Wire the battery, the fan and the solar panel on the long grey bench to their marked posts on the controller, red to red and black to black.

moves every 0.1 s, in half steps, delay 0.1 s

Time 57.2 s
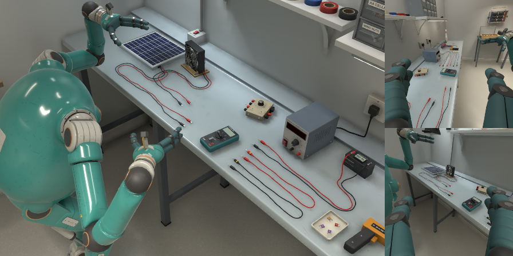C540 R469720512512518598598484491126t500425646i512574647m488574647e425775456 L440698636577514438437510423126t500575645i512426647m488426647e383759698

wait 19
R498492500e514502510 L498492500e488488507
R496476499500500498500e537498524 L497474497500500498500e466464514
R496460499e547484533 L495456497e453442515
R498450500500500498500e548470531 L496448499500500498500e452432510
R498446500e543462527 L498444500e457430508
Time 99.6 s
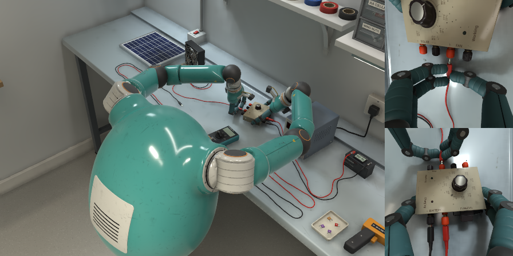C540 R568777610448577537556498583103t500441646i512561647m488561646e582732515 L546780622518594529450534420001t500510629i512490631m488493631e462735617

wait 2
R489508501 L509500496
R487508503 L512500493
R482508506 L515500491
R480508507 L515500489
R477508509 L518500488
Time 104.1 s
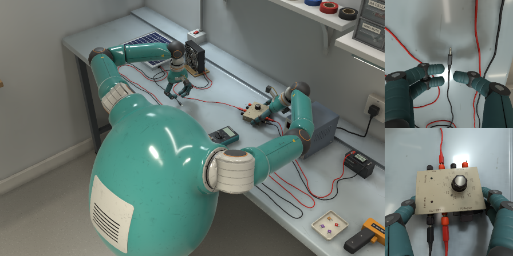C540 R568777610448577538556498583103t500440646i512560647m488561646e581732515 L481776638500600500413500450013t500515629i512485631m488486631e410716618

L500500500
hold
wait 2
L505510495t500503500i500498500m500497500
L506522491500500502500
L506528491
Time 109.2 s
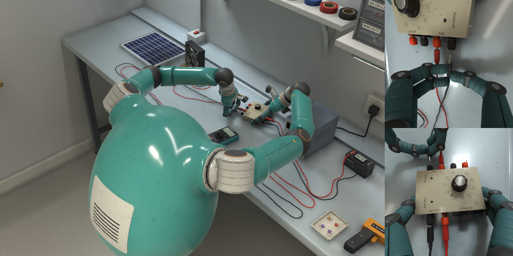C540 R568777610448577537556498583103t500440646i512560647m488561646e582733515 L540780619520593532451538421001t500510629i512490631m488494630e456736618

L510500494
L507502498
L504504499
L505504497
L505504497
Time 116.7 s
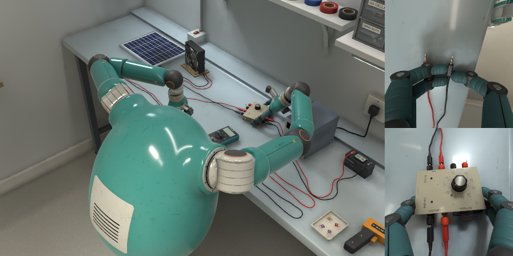C540 R568777610448577538556498583103t500440646i512560647m488561646e582733515 L485783600507600507427510432004t500512629i512490631m488491631e409722617

L501496502t500492495i500508495m500508495
L503484503t500483488i500515490m500514490
L516466508498498501500t500477483i500519487m500519487
L533456515495494505500i500519487
L557456527492492508500
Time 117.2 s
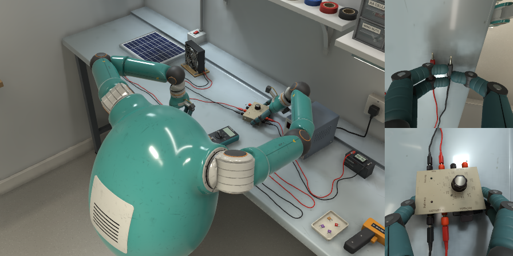C540 R568777610448577538556498583103t500440646i512560647m488561646e582733515 L487778602506600506428508431001t500511629i512491630m488494630e410721618

L579462539490490508500t500478482i500520486
L593478548489488510500m500519487
L598494552489488510500i500521486e610510514
L602500553490490508500e609494509
L602500553492490508500
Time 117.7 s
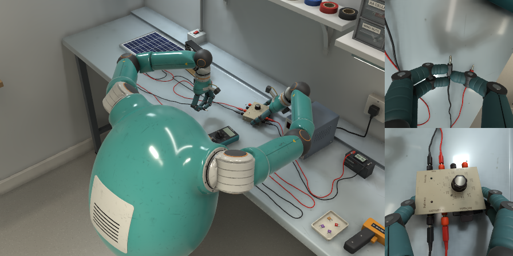C540 R568777610448577538556498583103t500440646i512560647m488561646e582733515 L510772613497600495435495424001t500511629i512491631m488494630e435725623

L600502552492488508500e611486493
L600502552492488508500e611474485
L591502550492490506500e607470478
L583504546492492506500e604470471
L566516531495492505500e589484467
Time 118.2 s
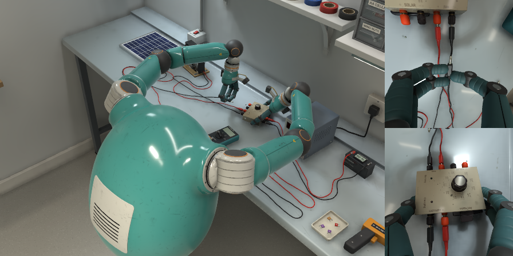C540 R568777610448577537556498583103t500440646i512560647m488561646e582732515 L535772626490598485444482419001t500511629i512491631m488494630e466720620

L548536512495492503500e568504468
L531540502498494501500
L515536498500498502500
L507522498
hold
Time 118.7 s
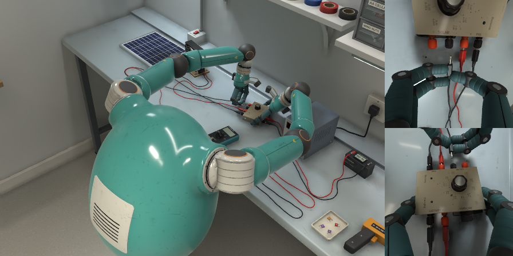C540 R568777610448577538556498583103t500440646i512560647m488561646e582732515 L545779628487597481448477418001t500511629i512491631m488494630e483719612

hold
hold
hold
L506502501500498500500
L511504499500496500500
L512502495
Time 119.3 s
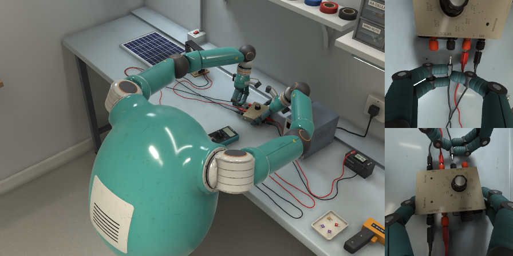C540 R568777610448577538556498583103t500440646i512560647m488561646e582732515 L546780628488597481449478417001t500511629i512491631m488494630e483720612

L509500496
L507502498
hold
L504504499
L505504497
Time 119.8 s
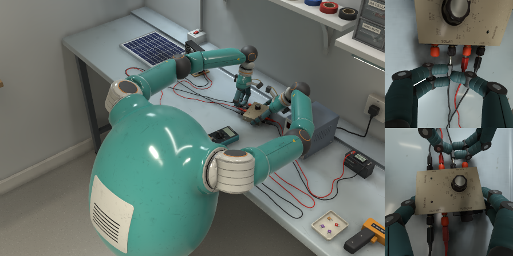C540 R568777610448577537556498583103t500440646i512560647m488561646e582732515 L548780627488597481449478417001t500511629i512491631m488494630e485720611

L510502494
L515500491
hold
L509500496
hold
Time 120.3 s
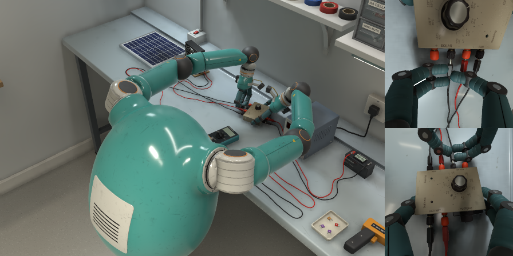C540 R568777610448577537556498583103t500440646i512560647m488561646e582732515 L549780627488597481449477417001t500511629i512491631m488494631e487720610

hold
R491508502 L510500494
R489508503 L512500493
R484508506 L515500491
R482508508 L517500490499500498500
R479508509 L517500490
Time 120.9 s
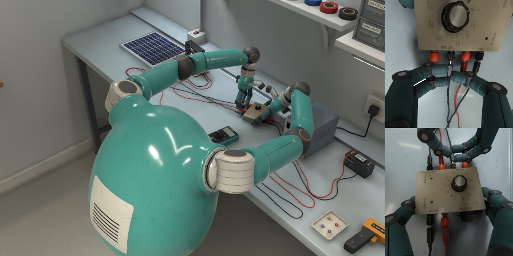C540 R568777610448577537557498582103t500440646i512560647m488561646e582732515 L550780626488597481450478417001t500511629i512491631m488494631e488720609

R477508511 L515500491
L515500489
hold
R482508506 L508500494
R489508503 L503500497
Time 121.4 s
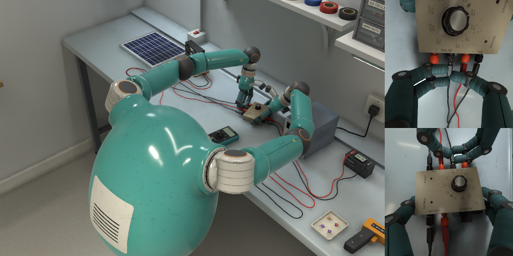C540 R568777610449577538557498582103t500440646i512560647m488560646e582732515 L550780626488597481450478416001t500511629i512491631m488494631e488720609

R492508500 L498500500
R497508497 L495500503
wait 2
Lt500479483i500519487m500517487
L499500504t500488491i500510493m500507494
Lt500500498i500499498m500496499
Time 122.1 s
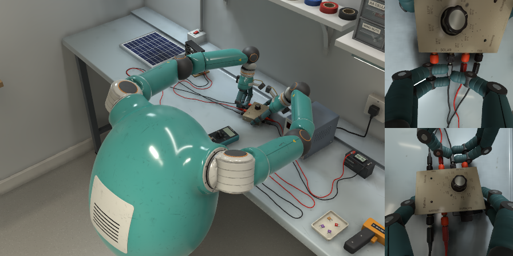C540 R568777610448577538557498582103t500440646i512560647m488561646e582732515 L550780626489597481449478417001t500511629i512491631m488494631e487720610

Lt500504500i500494499m500492500
Lt500505501i500494500m500491501
Lt500505501i500495500m500493501
L500502500t500503500i500498500m500497500
L500500500t500501500
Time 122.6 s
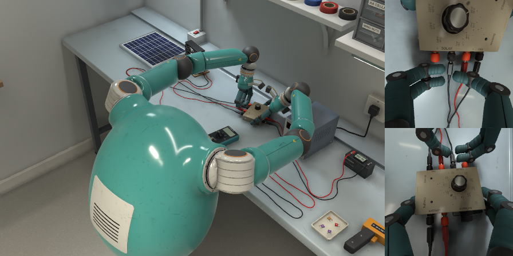C540 R568777610448577538556498582103t500440646i512560647m488561646e582732515 L549780626489597481449478417012t500515629i512486630m488486631e487720610

L502490500m500501500
L501478502i500501500
L493466502502504499500
L477460500502508499500t500499500
L453464490503510497500
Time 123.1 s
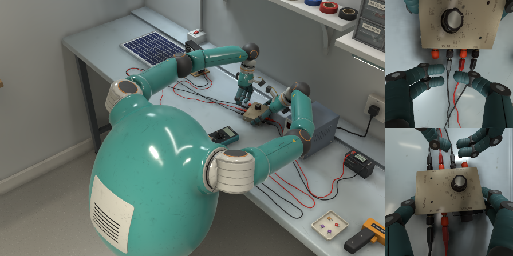C540 R568777610448577538556498583103t500440646i512560647m488560646e582732515 L549776627489598482448479417014t500516629i512486630m488486631e486718611

L431472480505514495500
L412486473508516494500
L401498467506518493500
L394506463506518493500
L392506462506518493500
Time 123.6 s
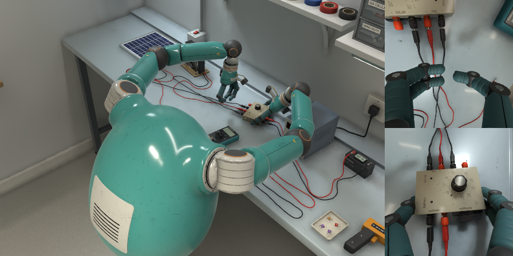C540 R568777610448577538556498583103t500440646i512560647m488561646e582732515 L529770621492599489437487424012t500515629i512486630m488486631e460717622

L391508464506518493500
L391512464508520494500
L401520467508518494500
L418526473505516495500
L441526481503512497500
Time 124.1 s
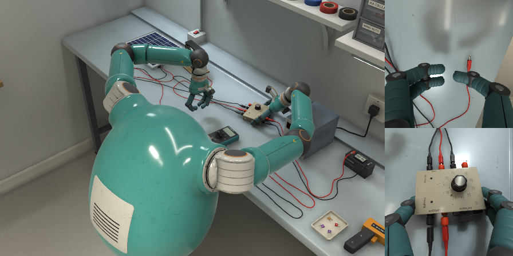C540 R568777610448577538556498583103t500440646i512560647m488561646e582732515 L501772611498600498424497435012t500515629i512486630m488486631e428714623

L464520489500508498500
L483512494
hold
L500502500500500500500
hold
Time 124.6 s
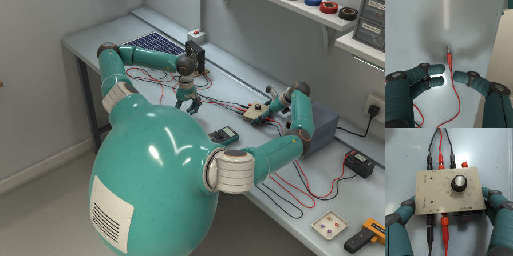C540 R568777610448577538556498583103t500440646i512560647m488561646e582732515 L491777608500600500420500440012t500515629i512486630m488486631e418712621

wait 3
L501500502
hold
L501500502
hold
hold
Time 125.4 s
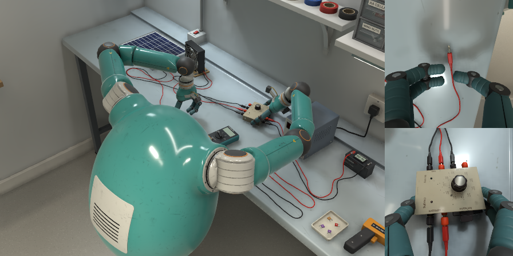C540 R568777610448577538556498583103t500440646i512560647m488561646e582732515 L491777609500600500420500440012t500515629i512486630m488486631e418712621

L503504497500494500500t500502500i500498500m500498500
L503510495500488500500t500503500i500497500m500497500
L502516490500482500500
L503520486500478500500
L502520490500484500500
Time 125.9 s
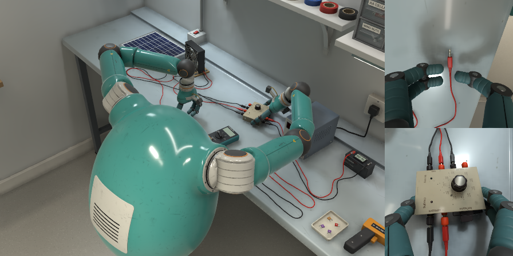C540 R568777610448577538556498583103t500440646i512560647m488561646e582732515 L492779607500600500426500432017t500518629i512484630m488483631e419713621

L501520496500492500500
L500520498
L502518500
L501510502
hold
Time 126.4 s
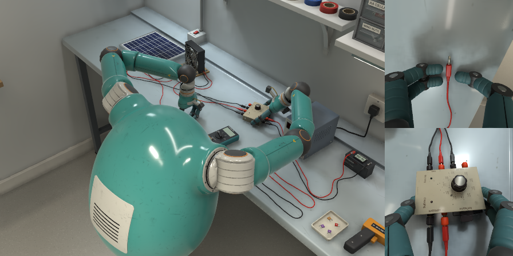C540 R568777610448577538556498583103t500440646i512560647m488561646e582732515 L492784606500600500431500428018t500518629i512483630m488483630e420717621

Lt500500501i500500501
hold
Lt500495501i500503501m500503501
Li500505501m500504501
L500502500i500505500m500505500
Lt500497500i500505500m500505500
Lt500497500i500505500m500505500
Li500505500m500505500
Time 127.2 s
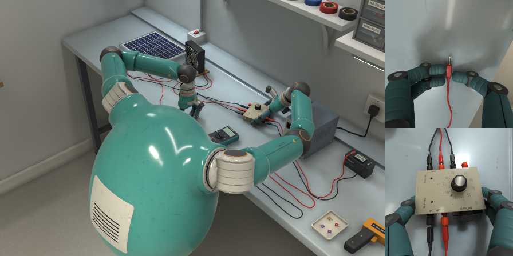C540 R568777610448577538556498583103t500440646i512560647m488561646e582732515 L493783606500600500431500428008t500513629i512488630m488488630e420717621

Lt500502500i500501500m500505500
Lt500501500m500501500
L500502502t500492495i500507496m500507496
L500494502t500482488i500514491m500513491
L501484502t500477483i500519487m500518487
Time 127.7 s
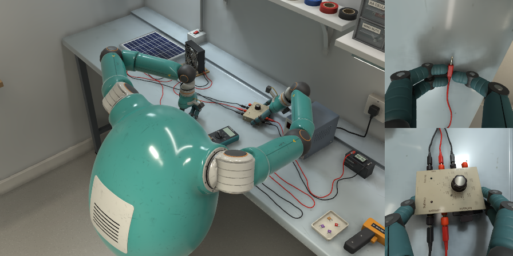C540 R568777610448577538556498583103t500440646i512560647m488561646e582732515 L493783606500600500430500428004t500513629i512491630m488492630e420717621

L515468508498498501500i500519487
L529458516497496503500t500478483i500520487m500517489
L551456525495494505500
L571460537495492505500t500478482
L585476546495490505500i500521486m500518488
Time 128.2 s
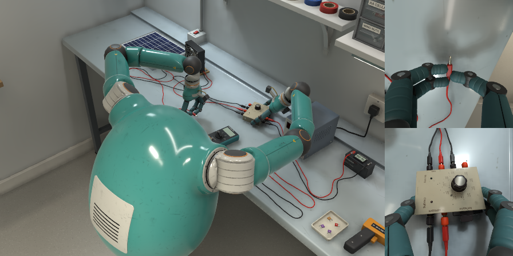C540 R568777610448577538556498583103t500440646i512560647m488561646e582732515 L499775609498600498433497426001t500510629i512491631m488493630e426715623

L592492552495492505500
L596500553493492504500
L596502553495492505500
L595502555495492505500
L593502555495492505500
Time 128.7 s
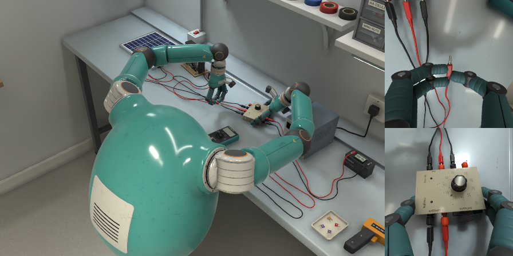C540 R568777610448577538556498583103t500440646i512560647m488560646e582732515 L523772623494599491439489421001t500510629i512491631m488494630e453718623

L583502548497492503500
L572502541499492504500
L560512532498494501500
L546530514498494501500
L530540504500496502500
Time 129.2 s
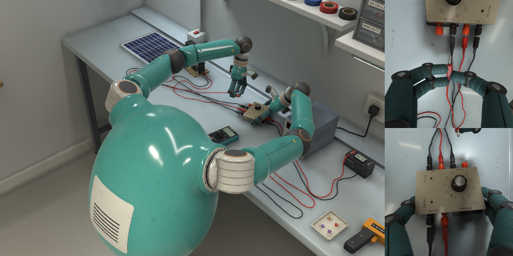C540 R568777610448577538556498583103t500440646i512560647m488561646e582732515 L544772634490598485445482418001t500510629i512491631m488494630e481716614

L517532498
L509520498
hold
hold
hold
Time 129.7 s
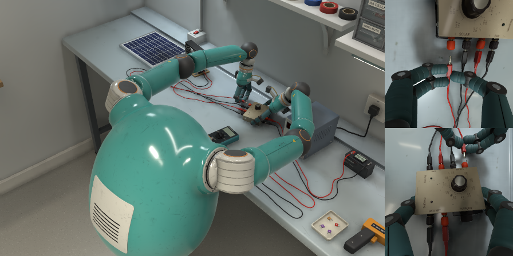C540 R568777610448577538556498583103t500440646i512560647m488561646e582732515 L549779634490598484447481417001t500510629i512491631m488494630e489718609

hold
hold
L502506499500496500500
L503508497498494500500
L503506495498496500500
L505502495
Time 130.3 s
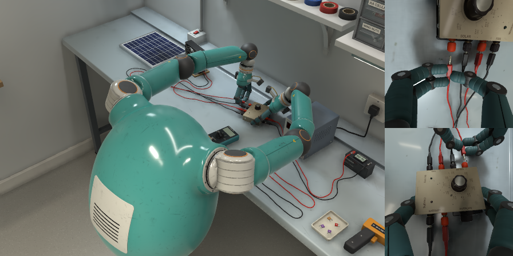C540 R568777610448577538556498583103t500440646i512560647m488561646e582732515 L549780633490598483449481416001t500510629i512491631m488494630e489719609

L507502496
L507500498
L504502499
L504502499
L504504499
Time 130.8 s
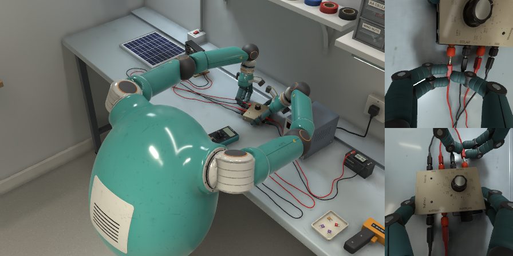C540 R568777610448577538556498583103t500440646i512560647m488560646e582732515 L551780632491598483449481416001t500510629i512491631m488494630e490719608

L505504497
L510502494
L512500493
L512498493500500500500
hold
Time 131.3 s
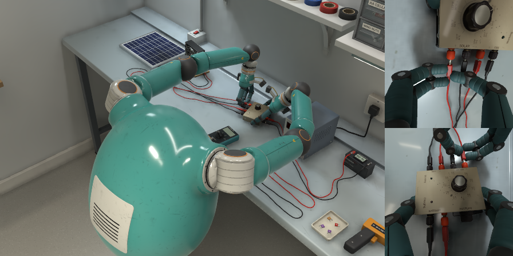C540 R568777610448577537556498583103t500440646i512560647m488560646e582732515 L552781631490598483449481416001t500510629i512491631m488494630e491719607

hold
hold
R491508502 L510500494
R489508503 L512500493
R486508505 L515500489
R482508508 L518500488
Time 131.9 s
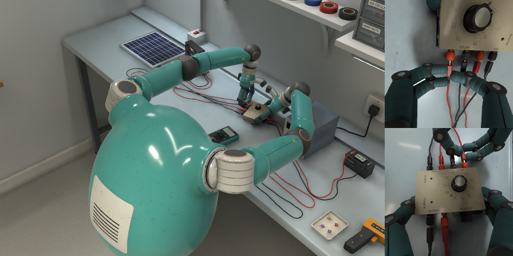C540 R568777610448577538557498582103t500440646i512560647m488560646e582732515 L552781631490598484450481416001t500510629i512491631m488494630e492719606

R479508509 L520500486
R477508511 L520500486
hold
hold
R484508506 L508500492
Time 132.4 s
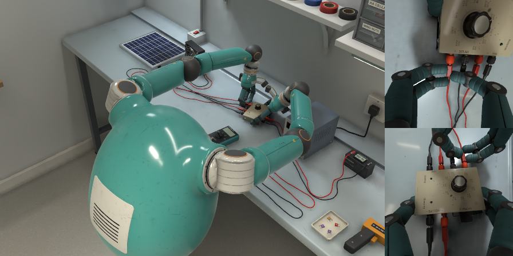C540 R568777610449577538558498581103t500440646i512560646m488560646e582732515 L553781631490598484450481415001t500510629i512491631m488494630e494718604

R489508501 L503500495
R494508499 L499500498
R497508497 L496500501
L495502503
R499508498
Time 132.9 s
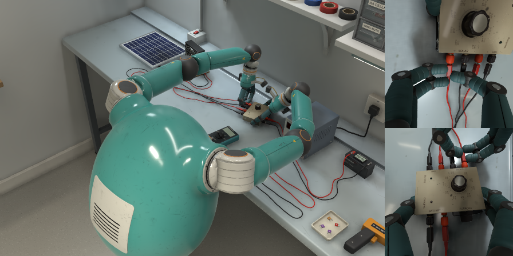C540 R568777610448577538557498582103t500440646i512560647m488560646e582733515 L553780631491598483449481416001t500510629i512491631m488494630e492719606

hold
hold
Rt500524501i500480501m500480502 L499502504t500479483i500520487m500516489
Rt500499500i500500501m500500501 L501502502t500489491i500510493m500507494
Rt500498500i500501500m500501500 Lt500500498i500499498m500496499
Rt500498500i500502500m500503500 Lt500505500i500495499m500492500
